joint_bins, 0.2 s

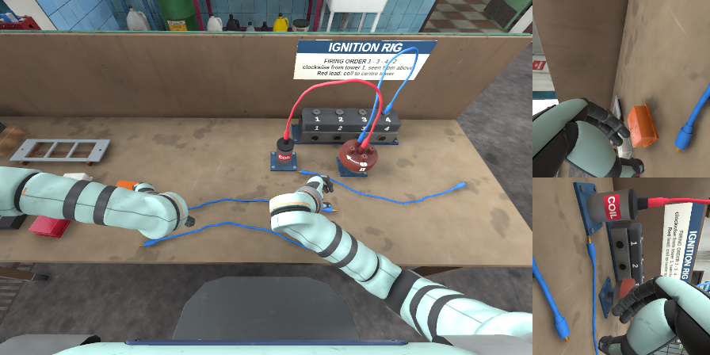R joints 21 13 -49 120 31 -165 101, 376 -160 87, 3 -65 -76, 98 -12 14, 27, tips 13 19 105, 18 59 106, 4 59 105. L joints 64 63 -96 134 96 -163 171, 349 333 83, -11 64 -76, -94 -32 -14, 27, tips 12 -19 105, 18 -60 106, 3 -59 105. Torso joints 272. Base. Head 0 52. Camera 115 3 586, 54 0 -84, 0 -100 0

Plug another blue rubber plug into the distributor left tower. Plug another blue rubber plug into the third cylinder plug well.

128 128 128 128 128 128 128 86 128 128 128 128 128 128 128 128 128 127 128 129 128 127 129 127 86 128 128 128 128 128 128 128 128 128 128 128 128 128 128 128
